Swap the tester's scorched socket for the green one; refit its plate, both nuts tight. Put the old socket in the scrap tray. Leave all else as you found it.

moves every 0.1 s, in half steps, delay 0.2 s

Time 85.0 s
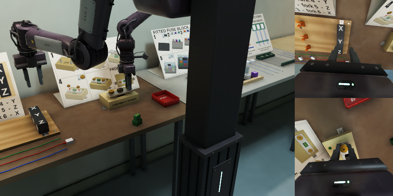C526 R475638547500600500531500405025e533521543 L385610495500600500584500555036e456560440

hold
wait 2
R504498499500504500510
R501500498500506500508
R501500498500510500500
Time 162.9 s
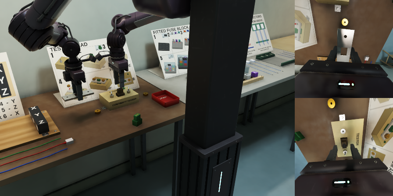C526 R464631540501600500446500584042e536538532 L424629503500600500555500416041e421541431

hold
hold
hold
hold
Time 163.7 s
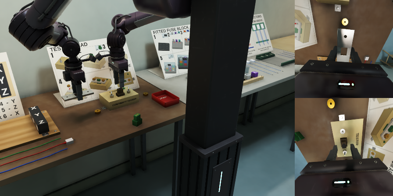C526 R465631541500600500446500584042e536538532 L424628503500600500555500416041e421541431

R504498499
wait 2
R506516500
R507532502
R506538500
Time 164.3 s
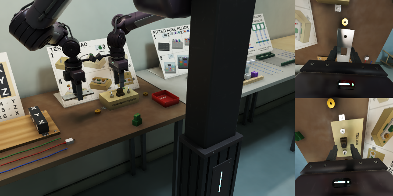C526 R465632541500600500446500584042e536538532 L424628504500600500555500416041e421541431

R503534497
R504520499
hold
R504498499
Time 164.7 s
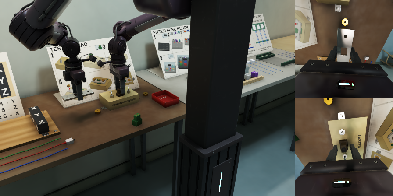C526 R465640541501600500446500584042e533539529 L424628504500600500555500416041e421541431

hold
R504498499500498500465
hold
hold
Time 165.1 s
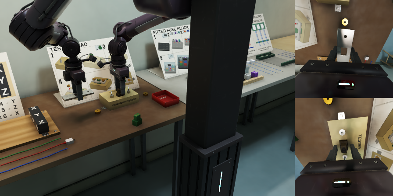C526 R465640541501600500445500584042e533539529 L424628504500600500555500416041e421541431

hold
hold
hold
hold
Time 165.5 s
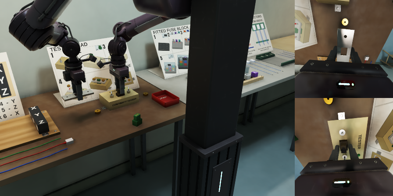C526 R465640541501600500445500584017e533539529 L424628504500600500555500416041e421541431

hold
R504496499
R504486499
R504472499
R504456499
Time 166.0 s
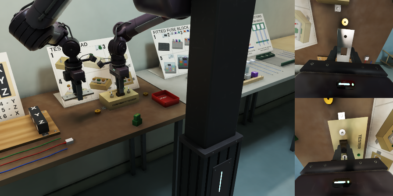C526 R465639541501600500445500584016e534539530 L424628504500600500555500416041e421541431

R506446499
R525444500
R548452502
R575472504
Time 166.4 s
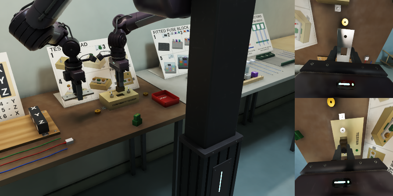C526 R467628541500600500445500584016e539538534 L424628504500600500555500416041e421541431

R594490505
R603498507
R602500505
R600500505
